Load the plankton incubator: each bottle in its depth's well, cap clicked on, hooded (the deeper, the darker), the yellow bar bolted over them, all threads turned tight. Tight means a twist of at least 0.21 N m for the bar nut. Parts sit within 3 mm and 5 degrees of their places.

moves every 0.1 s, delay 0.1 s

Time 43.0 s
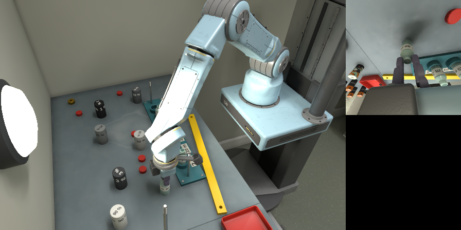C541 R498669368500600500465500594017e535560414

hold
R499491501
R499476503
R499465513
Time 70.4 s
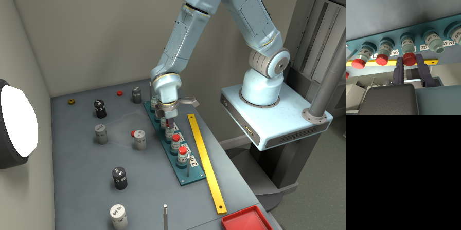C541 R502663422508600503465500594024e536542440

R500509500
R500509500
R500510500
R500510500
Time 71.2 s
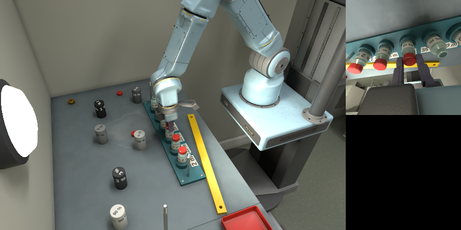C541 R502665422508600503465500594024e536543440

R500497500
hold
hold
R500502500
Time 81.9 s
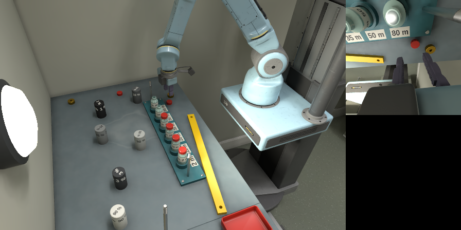C541 R502670479504600502454500589038e527543477

R500521503
R500510501
hold
hold
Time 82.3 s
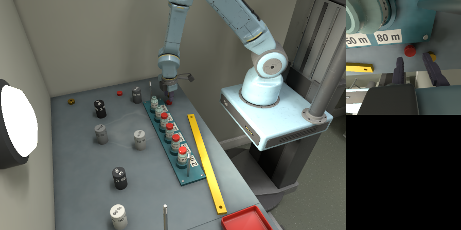C541 R502677481504600502454500589038e523547477

hold
R500504499
R500509499
R499513499
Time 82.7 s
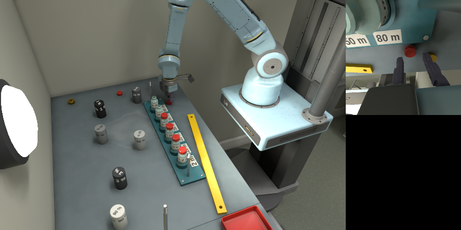C541 R502679481504600502454500589038e521549477

R499513500500499501500
R499510501
R499506502500500500500
R499503501
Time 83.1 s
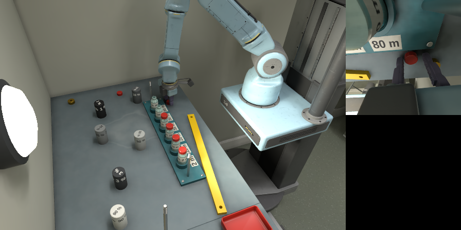C541 R502683481504600502453500588038e518552477

R500502500
R500500500
hold
hold
hold
R500500500500500500480
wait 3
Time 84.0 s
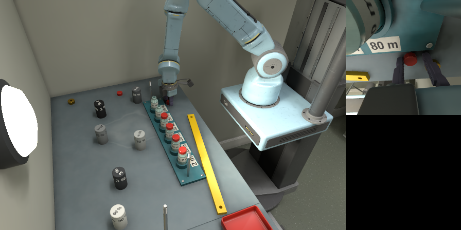C541 R502684481504600502453500588038e518552478

hold
hold
hold
hold
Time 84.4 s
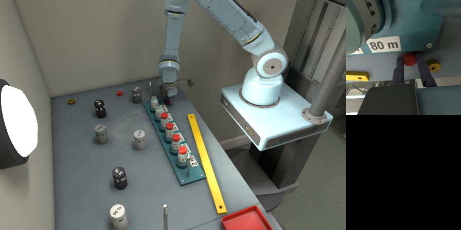C541 R502684481504600502453500588025e518552478

R500491500
R500476499500500500490
R499461494500501500500
R496453485500502500500
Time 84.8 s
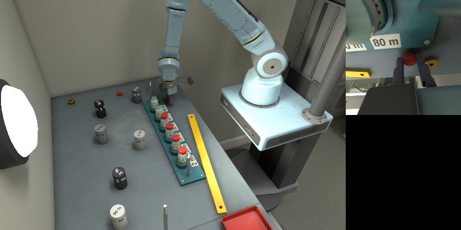C541 R501677481504600502453500589024e525545477

R491457473500503500500
R487466461500505500500
R485477453500506499500
R483486450499506500500
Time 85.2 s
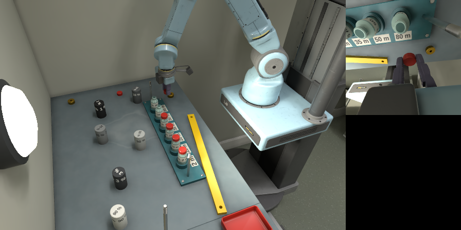C541 R497660467504600502459499591024e536537466

R485496457499505500500
R490505469500503500500
R495509484500502500500
hold
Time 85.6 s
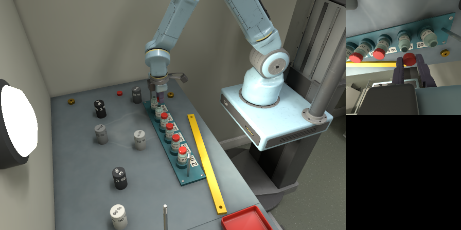C541 R492659451504600502465500594024e533539458

R499501499
hold
hold
R499503501
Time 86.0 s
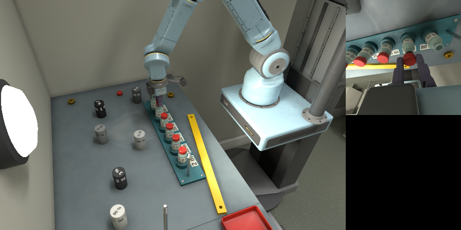C541 R491660450504600502465500594024e533540458

R499505501501500500500
R499507501
R500508500
R500509501
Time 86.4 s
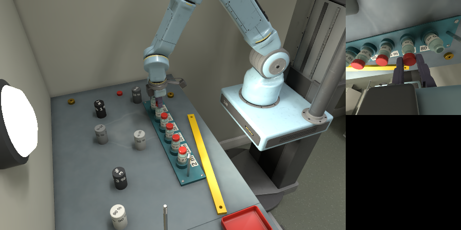C541 R491663451504600503465499594024e531541457

R500509500
R500509500
R500509500
R500510500
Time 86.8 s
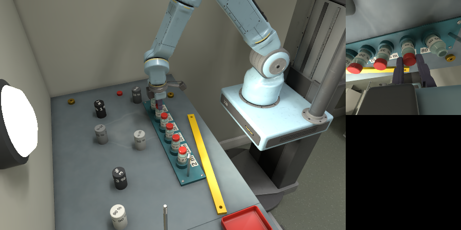C541 R491665451504600503465499594024e530543456

R500508500
R500503500
R500497500
R500496500
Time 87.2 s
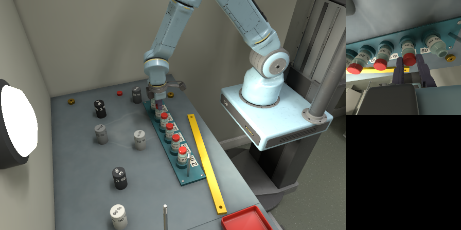C541 R491665451504600503465499594024e530542457

hold
R500499500
hold
hold
R500502500
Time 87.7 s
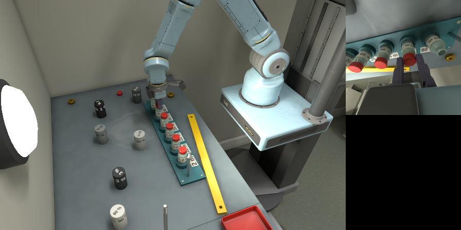C541 R491664451504600503465499594024e530542457

R500504500
hold
hold
hold
R500500500500500500513
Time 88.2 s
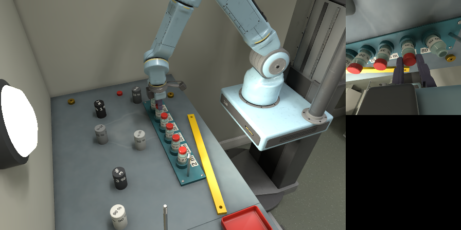C541 R491665451504600503465499594024e530543457

hold
hold
hold
R500499500
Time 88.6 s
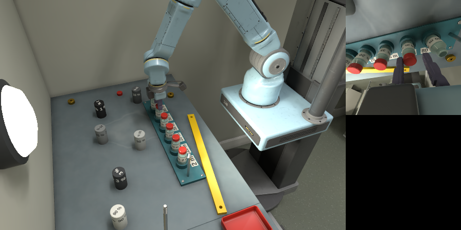C541 R491665451504600503465499594038e530543457

R501498498
R499491500
R494481506
R484481516500500501500
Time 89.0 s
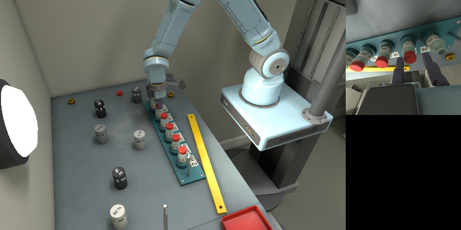C541 R490660451504600503465499594038e532540458

R473490527
R464498534499500501500
R463503536
R462505537
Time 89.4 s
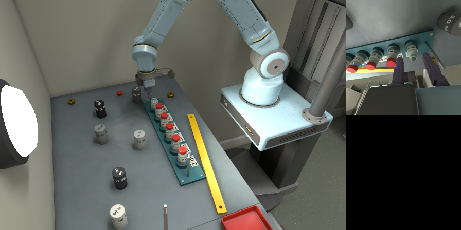C541 R476658465503600502466499594038e527544467

R463506535500500501500
R463506536
R464506536499500501500
R463508536
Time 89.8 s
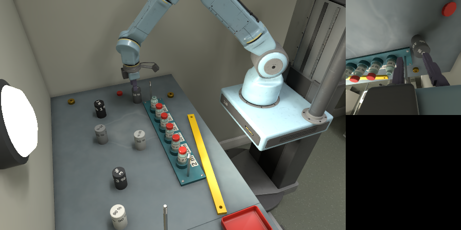C541 R460661480502600501465500594038e518552476

R464512535500500501500
R466518533500500502500
R470526529
R478529521
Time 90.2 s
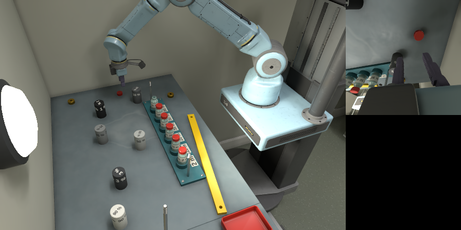C541 R446669495500600500465500594038e509566485

R489528510
R496520503
R499510501
hold
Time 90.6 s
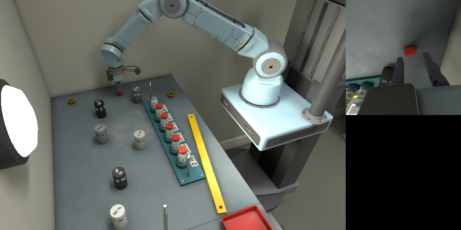C541 R443677497500600500465500594038e505573487

hold
hold
R501505499
R501511499
R500514499
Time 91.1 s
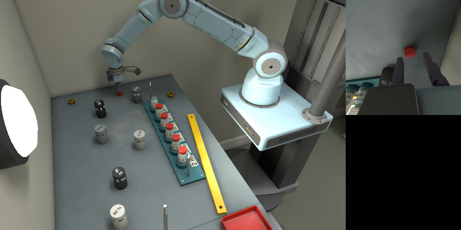C541 R443679497500600500465500594038e504574487

R500513500
R500510501
R500508502
R499503502
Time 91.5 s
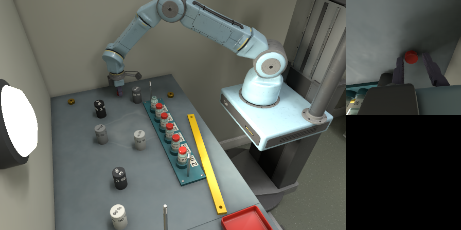C541 R443684497500600500465500594038e503577487

hold
hold
hold
R500500500500500500480
hold
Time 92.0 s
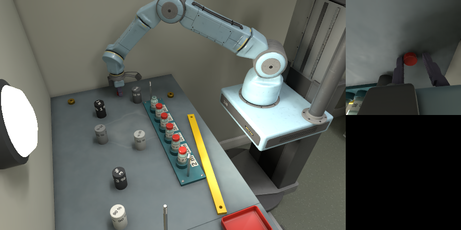C541 R443684498500600500465500594038e503577488

hold
hold
hold
hold
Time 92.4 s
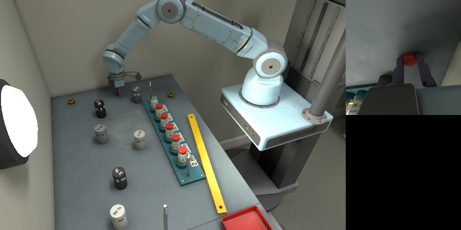C541 R443684498500600500465500594025e503577488

R500492500500500500490
R501478499
R506464495
R513456490
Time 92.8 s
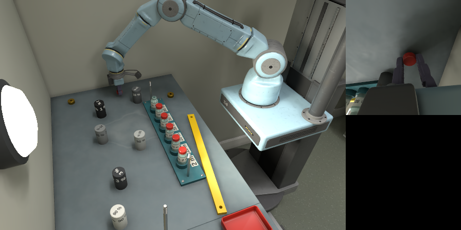C541 R443678497500600500465500594025e506571487

R521456485
R528460479
R533467475
R536472472
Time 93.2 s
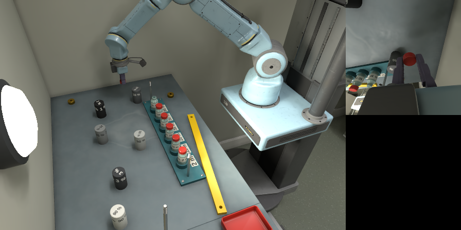C541 R453660490499600500465499594025e517554481

R538476471
R539480471
R540483470
R540486469
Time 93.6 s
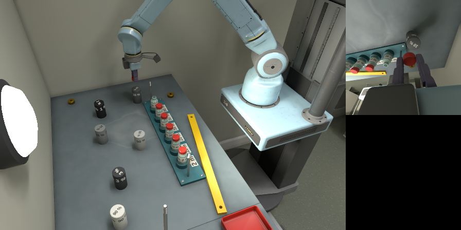C541 R470650478500600501465499594025e531540474

R537499471
R531518476
R522530483
R510530492499500500500
